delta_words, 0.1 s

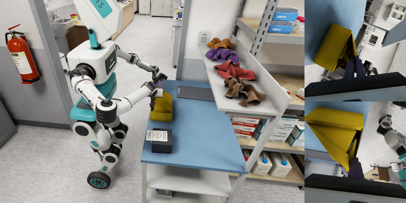R 22 684 1007, 7 70 71, -99 0 11, 0. L 81 681 1066, 16 17 -97, 53 -85 -6, 7. Base. Camera 1621, 1 58 81, 100 -2 0

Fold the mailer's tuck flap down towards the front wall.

R left 5 down 11 tipaway 0 open 1 L left 6 down 10 away 2 tipnear 1 cw 1 tipright 7 close 7 B500500500
